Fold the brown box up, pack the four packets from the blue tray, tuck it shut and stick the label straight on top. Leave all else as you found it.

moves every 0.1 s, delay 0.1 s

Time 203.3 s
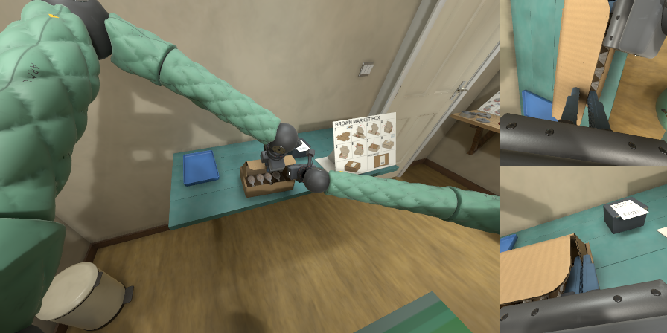C539 R546620404479540589598502522002e671584302 L517607383490588546520547414016e416494354 E504539

hold
hold
R501500499
R503497491
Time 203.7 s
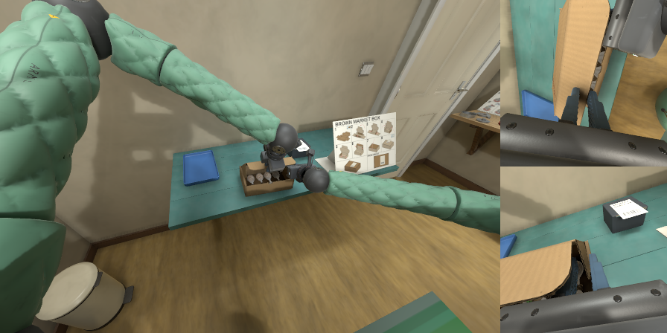C539 R546620404480541589598502521020e671584302 L517607383489588546520547414016e416494354 E504539

R507491478
R517489476495500499500e512484487
R533493486489500497500e516471484
R538498499485499496503e515468486
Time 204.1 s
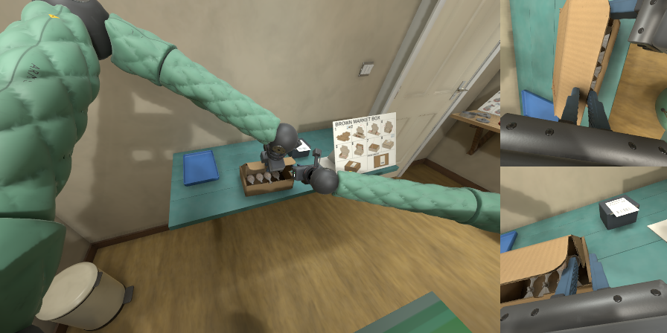C539 R553616397481548586598501521020e677577295 L517607383489588546520547414016e416494354 E504539

R536501507482499495500e509471494
R526501514482499496506e500475507
R517501519482499496500e492478519
R508502522482499496507e485481529
